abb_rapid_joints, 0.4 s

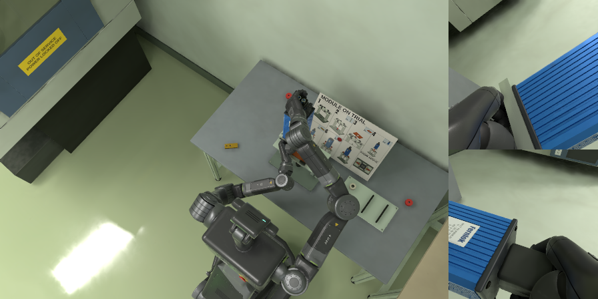R joints 109 0 -63 73 53 -68 -29, 576 134 605, 89 -11 -45, 13 99 1, 23, tips 15 27 123, 22 69 124, 5 60 122, -13 62 121, -27 65 109. L joints 25 10 -42 107 -65 -78 158, 555 138 304, 99 -13 10, -13 -99 0, 10, tips 13 -29 123, 16 -62 124, 6 -46 62, -10 -43 56, -22 -41 51. Torso joints 325. Base. Camera -125 -210 2026, 23 31 -92, 62 -77 -10
T_ROB_R: MoveAbsJ [108.9,-0.1,-63.5,72.7,53.1,-67.7,-29.3], vmax, fine, tool0;
T_ROB_R: g_MoveTo 22.8;
T_ROB_R: Set_thumb [14.5,26.7,122.9];
T_ROB_R: Set_index [22.0,69.5,124.1];
T_ROB_R: Set_middle [4.6,59.6,122.3];
T_ROB_R: Set_ring [-12.7,62.2,120.6];
T_ROB_R: Set_little [-27.0,65.4,108.7];
T_ROB_L: MoveAbsJ [24.7,9.5,-42.1,106.7,-64.5,-78.3,157.8], vmax, fine, tool0;
T_ROB_L: g_MoveTo 10.2;
T_ROB_L: Set_thumb [12.8,-28.6,123.4];
T_ROB_L: Set_index [15.6,-61.9,124.1];
T_ROB_L: Set_middle [6.4,-45.7,61.5];
T_ROB_L: Set_ring [-10.1,-42.9,55.8];
T_ROB_L: Set_little [-21.9,-41.4,50.7];
Set_torso [325.1];
Set_base [0.0,0.0,0.0];

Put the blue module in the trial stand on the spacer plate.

T_ROB_R: MoveAbsJ [108.2,0.2,-63.8,73.8,52.5,-68.2,-28.2], vmax, fine, tool0;
T_ROB_R: g_MoveTo 8.2;
T_ROB_R: Set_thumb [15.6,56.7,111.3];
T_ROB_R: Set_index [20.7,49.2,118.3];
T_ROB_R: Set_middle [4.7,58.7,121.5];
T_ROB_R: Set_ring [-12.7,62.1,120.5];
T_ROB_R: Set_little [-27.2,66.0,108.6];
T_ROB_L: MoveAbsJ [24.4,9.6,-42.1,106.4,-64.2,-77.9,157.0], vmax, fine, tool0;
T_ROB_L: g_MoveTo 0.0;
T_ROB_L: Set_thumb [19.8,-63.3,107.6];
T_ROB_L: Set_index [21.3,-31.4,108.4];
T_ROB_L: Set_middle [6.3,-44.6,63.6];
T_ROB_L: Set_ring [-10.2,-43.1,55.6];
T_ROB_L: Set_little [-21.2,-40.6,51.2];
Set_base [-0.1,0.0,0.0];
